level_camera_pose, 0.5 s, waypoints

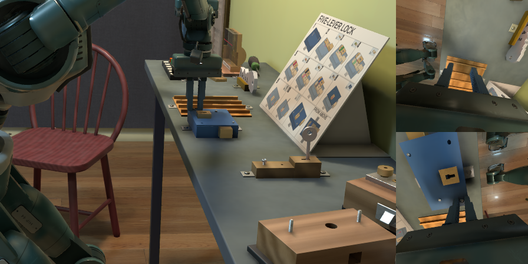R 14 395 1524, 1 100 0, -98 1 -19, 13. L 6 290 1779, 0 100 1, 99 0 16, 41. Base. Camera 438, 2 29 96, 100 -5 0
R504599631501600500402501481013 L502572695500600501599500516041 B500500500

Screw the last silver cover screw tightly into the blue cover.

R504594629501600500403501474013
